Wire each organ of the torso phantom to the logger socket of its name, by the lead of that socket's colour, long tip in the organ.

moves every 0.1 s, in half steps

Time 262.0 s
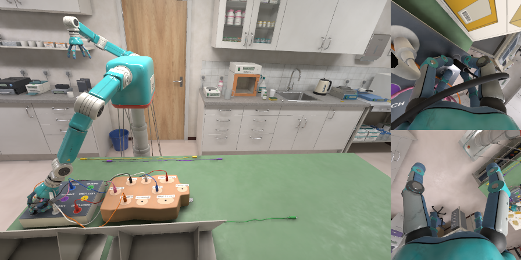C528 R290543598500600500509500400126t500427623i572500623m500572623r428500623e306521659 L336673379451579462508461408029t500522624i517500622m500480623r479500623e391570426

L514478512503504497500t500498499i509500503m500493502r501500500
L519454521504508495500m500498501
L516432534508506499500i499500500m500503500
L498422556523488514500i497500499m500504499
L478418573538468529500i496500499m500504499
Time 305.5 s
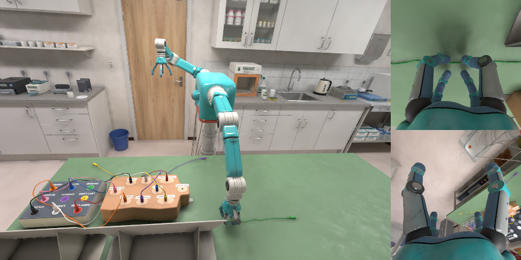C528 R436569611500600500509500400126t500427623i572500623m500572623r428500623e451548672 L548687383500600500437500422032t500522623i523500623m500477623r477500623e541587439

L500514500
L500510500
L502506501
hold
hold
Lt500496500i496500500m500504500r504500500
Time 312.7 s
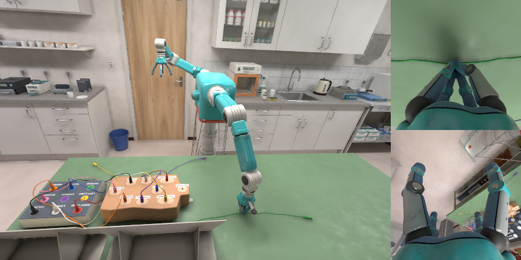C528 R436569611500600500509500400126t500427623i572500623m500572623r428500623e451548672 L570688397501600500437500422000t500503624i505500627m500496627r495500627e549579439

L563498553
L559500554
L555500559
L552500562500502503500
L550500565
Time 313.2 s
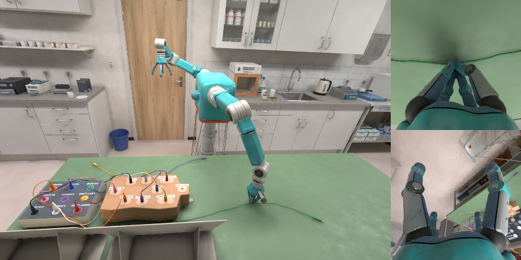C528 R436569611500600500509500400126t500427623i572500623m500572623r428500623e451548672 L586688413500600500437500423000t500503624i505500627m500496627r495500627e553574440

L547500565500500500500
L547500565
L547500565e512504502
L550500565e510514501
L550500565e514514502
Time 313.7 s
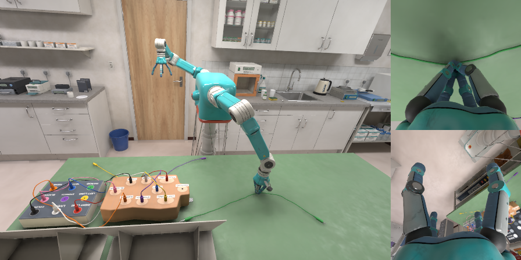C528 R436569611500600500509500400126t500427623i572500623m500572623r428500623e451548672 L599688431500600500437500422000t500503624i505500627m500496627r495500627e556574441

L547500563
L547500563
L542500556
L537500549
L528500539
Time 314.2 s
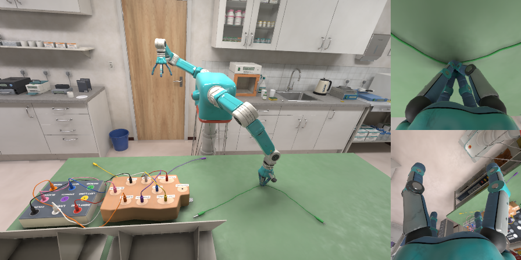C528 R436569611500600500509500400126t500427623i572500623m500572623r428500623e451548672 L610687446501600500437500422000t500503624i505500627m500496627r495500627e562578442

L521500528
L511500515
hold
hold
L500500500
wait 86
L500498500t500464465
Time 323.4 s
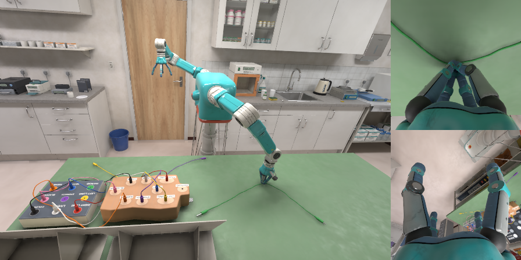C528 R436569611500600500509500400126t500427623i572500623m500572623r428500623e451548672 L612687449501600500437500423000t500503624i505500627m500496627r495500627e564579442

L500496500t500469472i452500450m500548450r549500449
Lt500489488i470500475m500530474r531500474
L501494498t500512499i496500491m500504491r506500491
L501492498t500516500i518500498m500482498r483500498
L500492500i514500497m500485497r486500497
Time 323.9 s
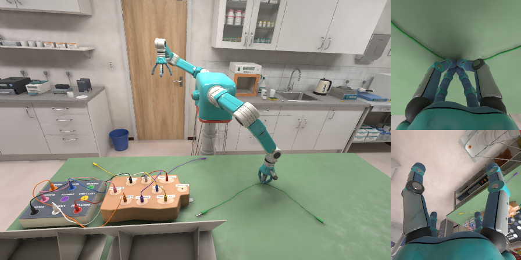C528 R436569611500600500509500400126t500427623i572500623m500572623r428500623e451548672 L612686449501600500437500422013t500515623i512500624m500489624r489500624e563578442

L500492500t500508501
L500490500r494500499
L500482500
L498472499m500499500
L487458494
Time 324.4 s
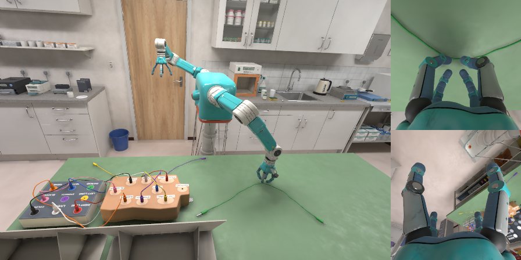C528 R436569611500600500509500400126t500427623i572500623m500572623r428500623e451548672 L611682448501600500437500422027t500520624i520500623m500480623r480500623e562575442

L470446486499500502500
L442444470496496507500
L415448458494492513500
L399458449490490518500
L393468447489486522500
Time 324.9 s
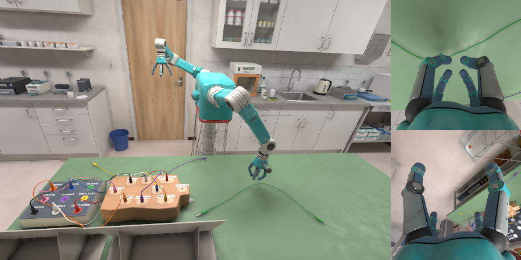C528 R436569611500600500509500400126t500427623i572500623m500572623r428500623e451548672 L590669438490599493442489419027t500520624i520500623m500480623r480500623e550560443

L393474447488484527500
L394476446487484528500
L396478447487482531500
L396478447487482534500
L396478447487482534500
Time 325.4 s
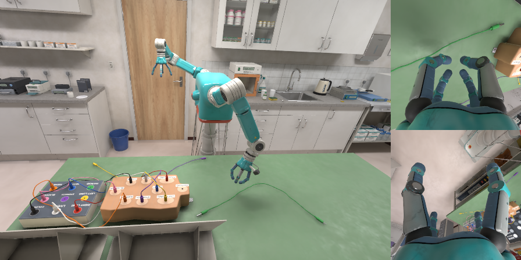C528 R436569611500600500509500400126t500427623i572500623m500572623r428500623e451548672 L563663424468592480461467414027t500520624i520500623m500480623r480500623e544552445

L396478447489484535500
L396478447489484535500
L394478446490486534500
L393482444493488530500
L396490444494488529500
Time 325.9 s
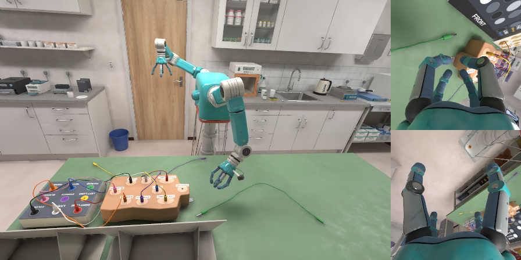C528 R436569611500600500509500400126t500427623i572500623m500572623r428500623e451548672 L530658407443574464488450414027t500520624i520500623m500480623r480500623e543550446

L406506450495490525500
L421522460495494519500
L454534477497496510500
L484536492499498504500
L498522499
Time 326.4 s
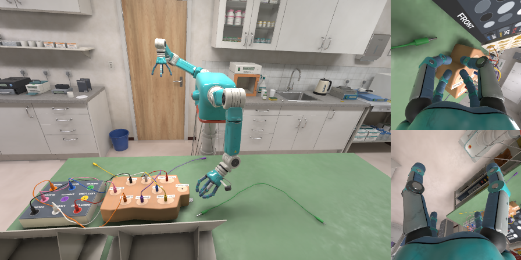C528 R436569611500600500509500400126t500427623i572500623m500572623r428500623e451548672 L516665399437566460498447415027t500520624i520500623m500480623r480500623e545559443

hold
hold
hold
L507514495t500501500i501500500m500499500r499500500
L513532487
L518552481
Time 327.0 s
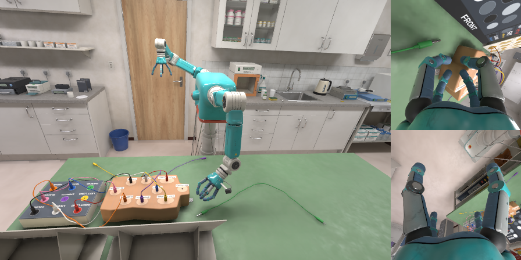C528 R436569611500600500509500400126t500427623i572500623m500572623r428500623e451548672 L517669398436566460498447415028t500521624i521500623m500479623r480500623e547564441

L522564477500498500500r499500500
L520564483
L513556487
L506540492
L503526497
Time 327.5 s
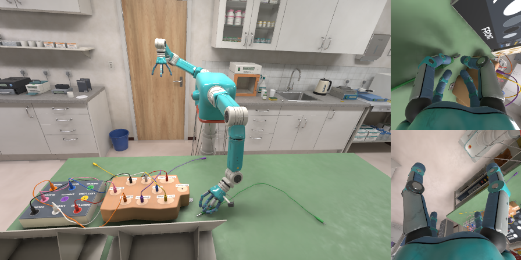C528 R436569611500600500509500400126t500427623i572500623m500572623r428500623e451548672 L521685394437566459499447415028t500521624i521500623m500479623r479500623e551580439

L501516498
L500510500t500495500i495500500m500505500r504500500
L502506501t500494500i495500500r505500500
L502506501t500494500i496500500m500505500r505500500
L502506501t500494500i501500500m500499500r506500500
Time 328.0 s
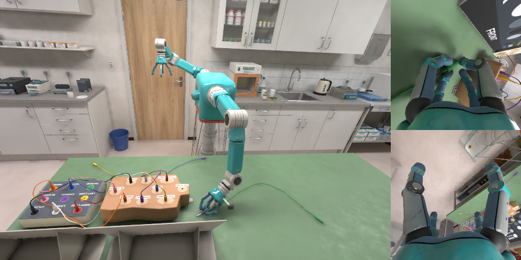C528 R436569611500600500509500400126t500427623i572500623m500572623r428500623e451548672 L521688394437566459499446416020t500516624i517500623m500483623r482500623e551584439

L503506503t500494500i502500500m500498500r506500500
Lt500494500r506500500
L505506504t500494500r506500500
Lt500494500r506500500
Lt500494500r506500500
